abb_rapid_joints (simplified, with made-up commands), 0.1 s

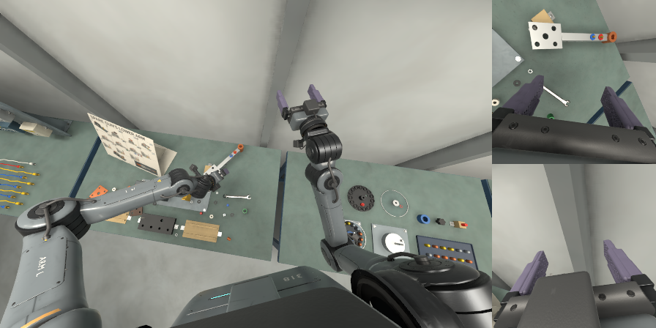R joints -5 8 -6 136 8 -49 1, 538 -241 612, 99 0 -14, 0 -100 0, 94. L joints 62 36 -107 104 -33 -39 -21, 424 82 242, 34 -25 -91, 30 -88 35, 94. Torso joints 786. Base. Camera 211 -11 1031, 30 -7 -95, -21 -98 0
T_ROB_R: MoveAbsJ [-4.9,7.5,-5.8,136.4,8.3,-49.3,1.4], v10, fine, tool0;
T_ROB_R: g_MoveTo 94.0;
T_ROB_L: MoveAbsJ [61.9,36.1,-107.0,104.1,-33.1,-38.6,-20.9], v10, fine, tool0;
T_ROB_L: g_MoveTo 94.0;
Set_torso [786.4];
Set_base [0.0,0.0,0.0];

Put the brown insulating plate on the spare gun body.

T_ROB_R: MoveAbsJ [-4.9,7.5,-5.8,136.4,8.3,-49.4,1.5], v10, fine, tool0;
T_ROB_L: MoveAbsJ [69.7,36.6,-114.3,101.6,-38.0,-28.4,-26.3], v400, fine, tool0;
Set_base [0.1,0.1,0.0];
